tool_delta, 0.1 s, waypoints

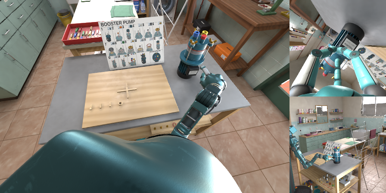R 338 455 444, 9 36 93, -99 12 5, 19, tips 0 -12 153, 4 2 153, -33 19 153. Base. Head 34 57. Camera 590, 0 84 54, 100 0 0

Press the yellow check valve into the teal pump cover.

R492496501501497504482t500506500i499500500m505497500 B500500501 E499500
